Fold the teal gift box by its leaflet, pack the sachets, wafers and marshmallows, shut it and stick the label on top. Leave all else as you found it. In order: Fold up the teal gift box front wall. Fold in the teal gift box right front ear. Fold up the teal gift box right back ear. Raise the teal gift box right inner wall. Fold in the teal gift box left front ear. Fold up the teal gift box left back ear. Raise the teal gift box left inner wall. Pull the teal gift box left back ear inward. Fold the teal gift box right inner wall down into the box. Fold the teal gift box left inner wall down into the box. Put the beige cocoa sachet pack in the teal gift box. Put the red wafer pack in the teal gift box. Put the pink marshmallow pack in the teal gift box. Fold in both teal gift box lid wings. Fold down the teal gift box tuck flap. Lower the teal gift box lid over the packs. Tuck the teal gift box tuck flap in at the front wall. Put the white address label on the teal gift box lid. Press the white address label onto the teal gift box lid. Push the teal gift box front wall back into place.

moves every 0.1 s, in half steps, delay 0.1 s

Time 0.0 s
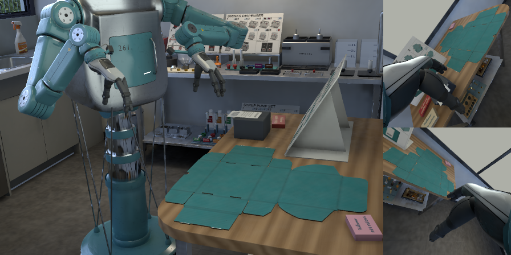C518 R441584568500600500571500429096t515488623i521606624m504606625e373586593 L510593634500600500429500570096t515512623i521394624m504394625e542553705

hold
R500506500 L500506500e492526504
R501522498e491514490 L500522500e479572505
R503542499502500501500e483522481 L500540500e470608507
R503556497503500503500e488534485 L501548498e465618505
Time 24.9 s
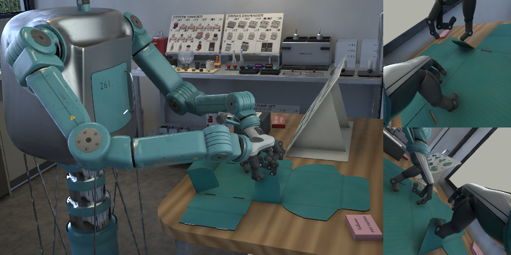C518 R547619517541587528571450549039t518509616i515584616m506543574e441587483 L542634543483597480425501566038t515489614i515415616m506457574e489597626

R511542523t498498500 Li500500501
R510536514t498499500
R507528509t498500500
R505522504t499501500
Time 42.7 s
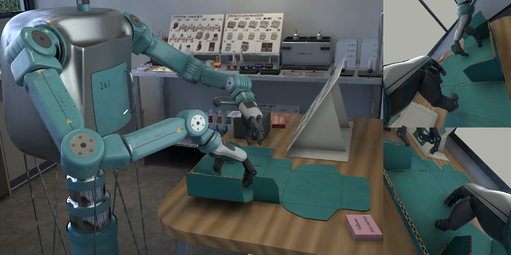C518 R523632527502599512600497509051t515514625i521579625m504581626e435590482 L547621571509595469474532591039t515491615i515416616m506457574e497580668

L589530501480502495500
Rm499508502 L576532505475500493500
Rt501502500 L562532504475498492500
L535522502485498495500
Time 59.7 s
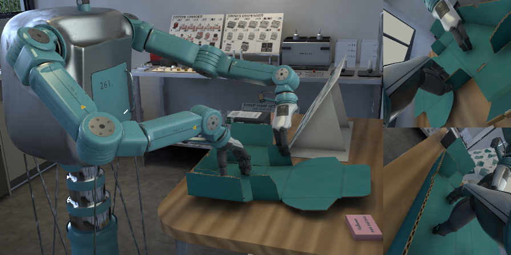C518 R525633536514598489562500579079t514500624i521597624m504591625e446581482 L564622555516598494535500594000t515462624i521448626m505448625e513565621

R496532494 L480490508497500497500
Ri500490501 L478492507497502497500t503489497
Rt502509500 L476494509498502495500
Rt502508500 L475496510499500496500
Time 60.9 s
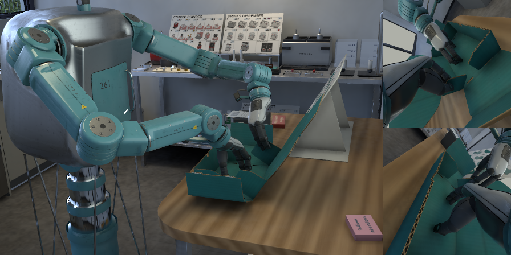C518 R525632537515598489561499579074t513504624i520595625m504590625e446581482 L549619561529595489535500594000t514462624i521449626m504448625e510571647

L478518509499500497500
Rt502500500 L480518508499500497500
Rt502501500i501495501 L483518507501500498500
Rt502504500i500493501m500499500 L488516504
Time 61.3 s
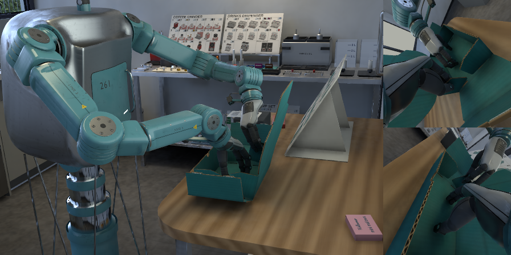C518 R525632537514598489561500579074t513504625i521595625m504591625e446581482 L544621563532594488535500594000t514462624i521449626m504448625e508573652

Rt502503500 L490516505
Rt502502500i501494501 L492514504
Rt502501500
Ri501495501m500501500
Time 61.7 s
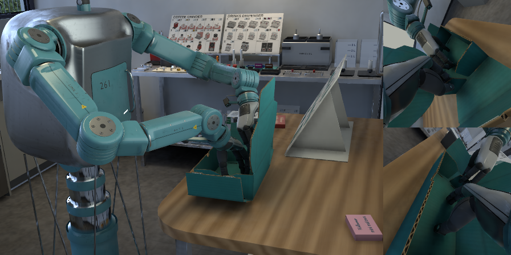C518 R525632537515598489561500579074t513504624i520595625m504590625e446581482 L542622563532594488535500594000t515462624i521449626m504448625e507574654

Rt502500500 Lt505489497
hold
L500510500t505484494i499512495m501504498
L499514502501494503500t505480492i498514494m501506497
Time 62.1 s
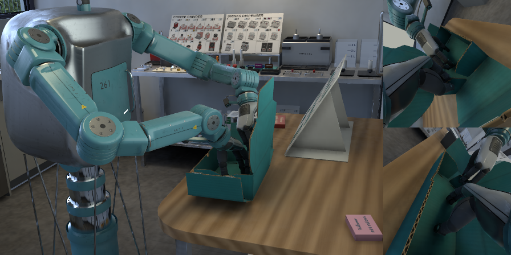C518 R525632537515598489561499579074t513504624i520595625m504591625e446581482 L542622563532594488535500594000t515462624i521449626m504448625e507574654

R494518492t502499501i501496501m500501500 L497518503501490503500
R494492492t502497501i501498501m500502500 L497522503501490503500i499515494
R493460491t501495500i501498501m500504500 L501520504503492503500
R492426493i500501500m500504500e510466478
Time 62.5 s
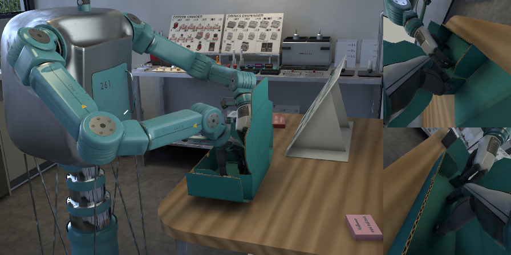C518 R524631536512598488562502579076t515502625i521594625m504592625e446581482 L542623563532594489529501596000t515461624i522449626m504448625e506575655

R486410493e508460471
R482404492i500501500e503460472
R480408478500496500500t500506500i500494500m500494500e497460467 L497520501502494505500
R478418459499490497500t500511500i500488500m500488500 L498520495502484507500
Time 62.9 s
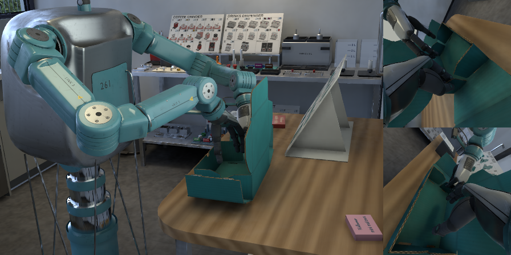C518 R521611534512598487562503579081t515499624i521595625m504595625e447573476 L542623563532594490528501596000t515462624i525451625m504448625e506575655

R480440436498482493500t500512500i500488500m500488500 L497518490503474510500t507479492e501504490
R484466416498474489500t500503500i500499500m500497500 L499518489504472512500
R487482404496470488500t501506500i500497500m500499500 L499518489504472512500
R488488401498470489500t500501500m500498500 L499518491502472511500
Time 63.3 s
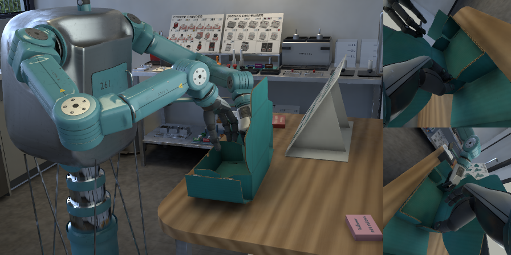C518 R517600519521597487549501587061t515509624i521586625m504585625e440566466 L542624561527596496510501599000t516462624i525451625m504448625e507576653

R486492400502476488500t500504500i500495500m500495500 L498518493503478510500i494514493m500505498
R480502400506486489500t500499500i500499500m500499500
R474508398511494493500t500508500i500495500m500498500
R473510400512498496500t500501500i500498500m500498500
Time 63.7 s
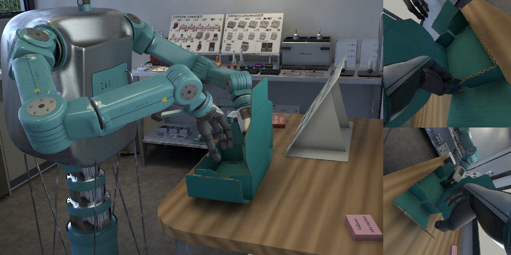C518 R513598498531595494535495593055t515512624i521582625m504582625e427564458 L542624560524597500498501600000t516462624i525451625m504448625e506577651

R475516402515498494500t500504500i500497500
R477526407517500493500t500499500i501500500 Lt507479491i494514493
R486540432519500494500i501500500
R497558467522500493500i500501500
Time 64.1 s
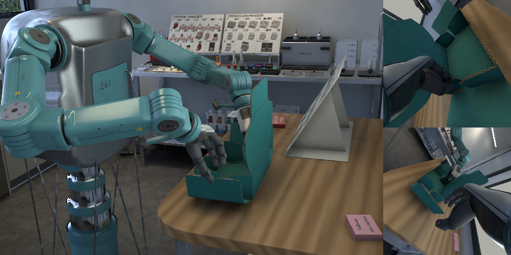C518 R508602478535593506534481592049t515515624i521579625m504580625e416565455 L541624560524597500498501600000t516462624i523450625m504448625e506577651

R506570494522500493500i499500500 L499516502501498503500t508479492i498514494
R511574504522500493500e513540524
R513574506522500493500 L499516504502500501500
R512572508522500491500 L501516504
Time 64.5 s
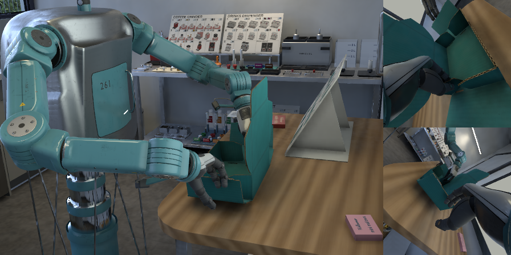C518 R509617476541589521532464588050t515515624i521579625m504580625e416572458 L541624560524597500497501600000t515461624i519449626m504448625e506577651

R508554507515502493500
R503526503 Li500513495
R502506501500500500500
hold
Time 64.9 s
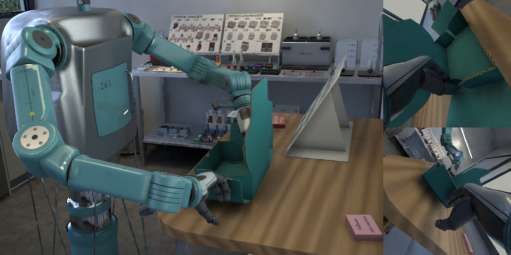C518 R510625478544585529531455584050t515515624i521579625m504580625e420579464 L541624560524597500497501600000t515461624i519449626m504448625e506577651

hold
R505496516505500498500
R510492533512500496500
R513490541519500494500
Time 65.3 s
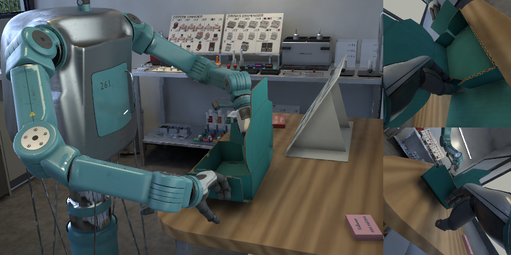C518 R511625480545583532530452582050t515515624i521579625m504580625e420580464 L541624560524597500497501600000t515461624i519450626m504448625e506577651

R514486539524500491500
R515486537527500490500 L501514503
R515484537524500491500
R514482539519500494500
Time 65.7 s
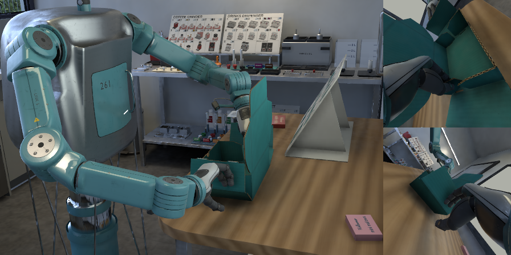C518 R514621489550573546527437572049t515515624i521578625m504579625e421584468 L541624560524597500497501600000t515461624i519450626m504448625e506577651

R516480539512500496500i501502500e502506507
R516482539
R516484539i501503500
R517490542
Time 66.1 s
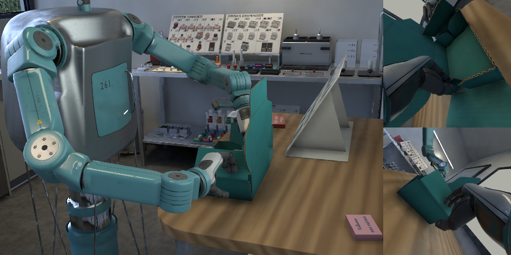C518 R517617498552569551525431568049t515515624i521578625m504579625e422586470 L541624560524597500497501600000t515461624i519450626m504448625e506577651

R519494543503500499500
R522504541504500499500
R522512539504500499500
R522504539496500501500
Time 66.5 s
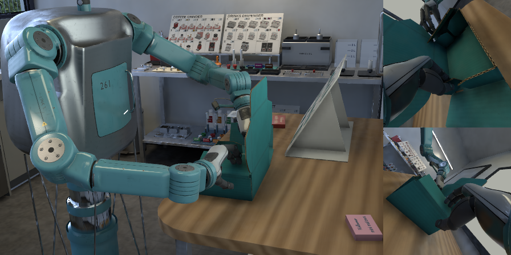C518 R521616507552567553525429566050t515515624i521580625m504579625e424588473 L541624560524597500497501600000t515461624i519450626m504448625e506577651

R519496538489500502500
R510494525490500503500i500500501
R503498510
R501500503
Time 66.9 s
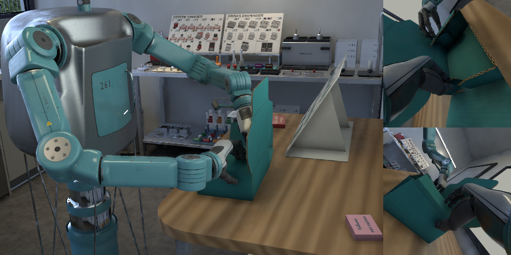C518 R524616513551571549526433570053t515512625i521581626m504579625e426588474 L541624560524597500497501600000t515461624i519450626m504448625e506577651

Rt500506500i500497500m500498500
R501502503498500499500t501508499i500496499 Lt508475489i500516493
R504504506486502504500t500507499i500497499e503484486 L501510503t509467483i499522489m501509496
R507508511474502508500t500503500i500500499m500502500 L503506503t509466481i499523488
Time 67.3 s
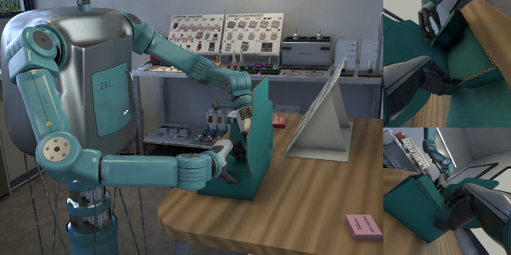C518 R524616513551572547526435571050t515513624i521579626m504578625e426588474 L541624560524597500497501600000t515461624i521450626m504448625e506577651

R508508513468502508500t500499500i500502500m500503500 L504502501t509465481m501510495
R506510513466502507500t501500500i500501500m500502500 L503498499m500510495
R504512508464502507500i500499500
R500514506465504505500i500500501m500498500
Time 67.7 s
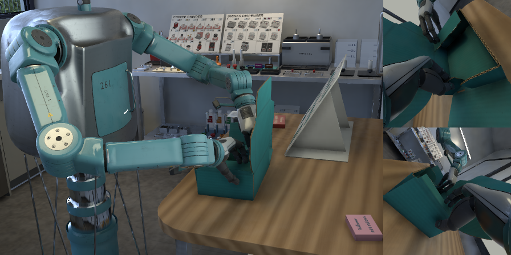C518 R525618515547584527531455584051t515514624i521581625m504580625e428582470 L542623560523597500497500600000t516460624i521449626m505448625e507576650

R498514506466504501500t500507500i500496500 L502502501
R501516504464504500500
R499518502465502498500t500507499i500495499m500498499
R499518502467502497500t500505500i500495500m500497500e513482494
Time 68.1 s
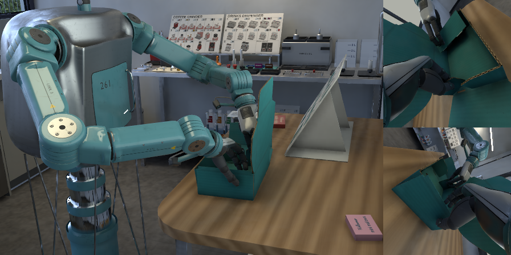C518 R525621515547588503534479592045t515518624i521578625m504578625e430576466 L542623560523597500497500600000t516460624i521449626m504448625e507576650

R498518499470502494500t501505500i500496500e506488494
R497514497475502492500t501504500i500497500m500497500
R494512492482502490500t501505500i500496500m500497500
R493512489487500487500i500496500m500497500 Lt507466482i498524487
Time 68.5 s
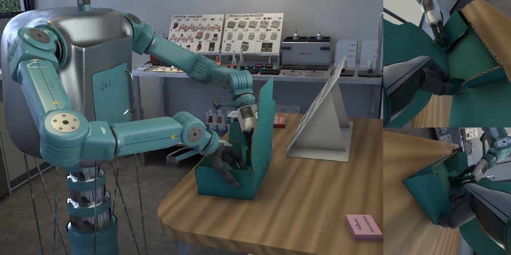C518 R525624514551584485534496594036t515523624i521574625m504575625e431574465 L542623560523597500497500600000t516460624i521449626m504448625e507576650

R494514487490500486500t500504500m500497500
R494512487490500486500t500503499i500495499m500497499
R494510492491500484500t500503499i500494499m500497500
R498512495491502482500
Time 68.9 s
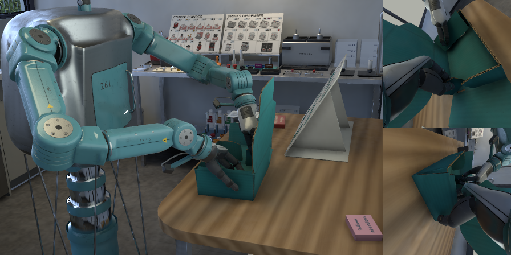C518 R524626512560577479534499594030t516527624i521574625m504571625e427576464 L542623560523597500497500600000t516460624i521449626m504448626e507576650

R498512495491502482500m500499500
R498512495491500484500t500502500i500494500
R498510495493500489500t500503499i500494499m500499499
Rt500505499i500492499m500498500
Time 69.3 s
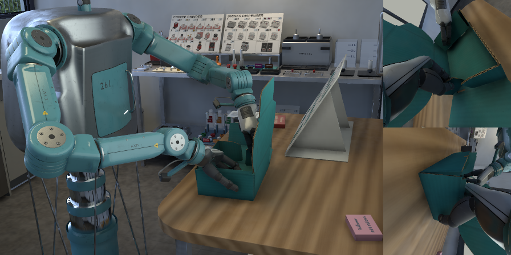C518 R523627512570567475534500594026t516529623i521572625m504569625e423581466 L542623560523597500497500600000t516460624i521449626m504448626e507576650

Rt500506499i500491499m500497500
Rt500506499i500490499m500497500
R500506494t500507498i500489498m500497499
Rt501508498i500488497m500496499
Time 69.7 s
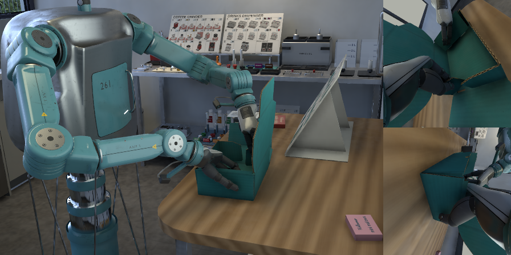C518 R523627512570566475534500594022t516532623i520570626m504567625e422581466 L542623560523597500497500600000t516460624i521449626m504448626e507576650

Rt501510497i500488497m500496499
Ri500488497m500496499
Rt501511497i500487497m500496499
Rt502512497
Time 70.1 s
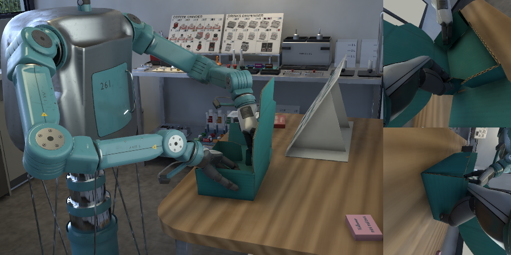C518 R523627512570566475534500594019t515533622i520569625m504566624e422581466 L542623560523597500497500600000t516460624i521449626m504448626e507576650

Rt502513496i500486497m500495499
Rt502514495i500485496
Rt502515495i500484496m500494498
Rt503516494i500484495m500494498
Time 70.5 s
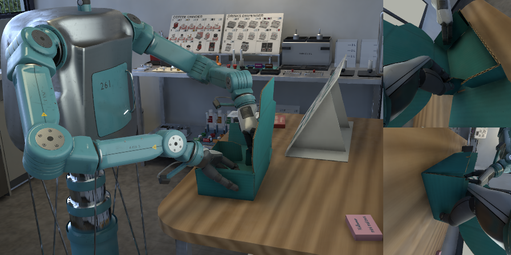C518 R523627512570567474534500594016t515535622i521567625m504565625e422581466 L542623560523597500497500600000t516460624i521449626m504448626e507576650

Rt503517494i499483495m500493498
Rt503518494
Rt504519493i499483494
Rt504520492i500482494m500492497
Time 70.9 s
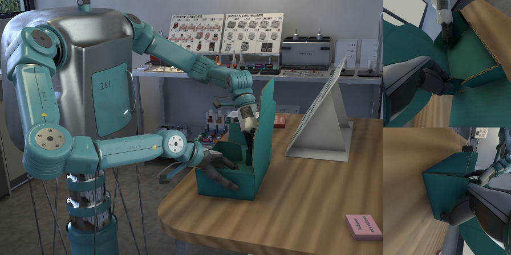C518 R523627511570567474534500594014t515536622i521566625m504564625e422581466 L542623560523597500497500600000t516460624i521449626m504448626e507576650

hold
Rt505521492i499480494m500491497
hold
Rt504518493i499483494m501493497
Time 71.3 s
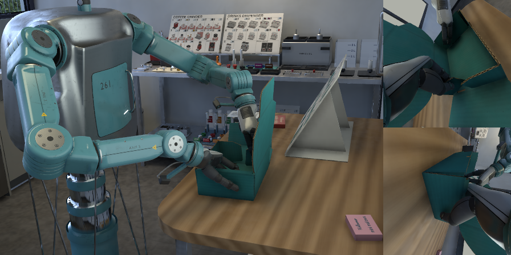C518 R523627511570567474534500594012t515537622i521565625m504563625e422581466 L542623560523597500497500600000t516460624i521449626m504448626e507576650

Rt505521492i499482494m501492497
R502508501t505516494i499485495m501494498
R502518501t504511496i499489496m500496498
R500524500
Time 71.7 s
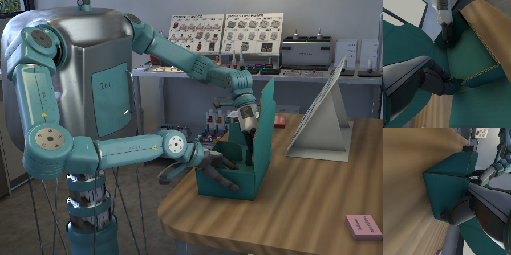C518 R523628511570566474534500594012t515536622i521564625m504562625e422582466 L542623560523597500497500600000t516460624i521449626m504448626e507576650

R500528500t505512496
R500528500t505514495
R498530499t502512497
R498534499m500499500
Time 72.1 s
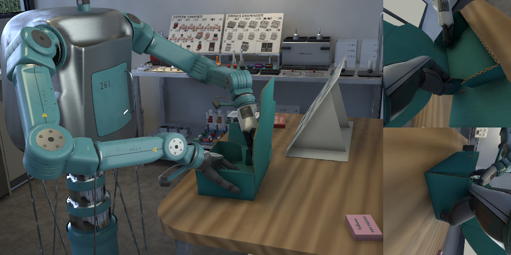C518 R524629511570567474535500594009t514536622i520559624m504560623e422582467 L542623560523597500497500600000t516460624i521449626m504448626e507576650

R498538499t503511497i500495499
R499540497
R499542497
Rt504511496
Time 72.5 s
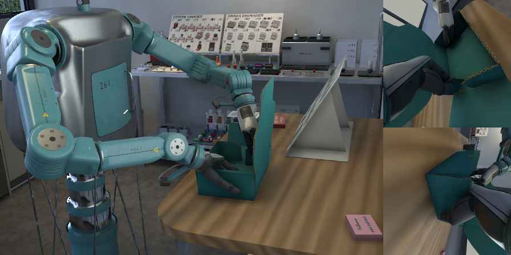C518 R523630512568569474536500593007t512535623i520556623m504559623e423582467 L541623560523597500497500600000t516460624i521449626m504448626e507576650

Ri500499499
hold
Rt504511497
hold
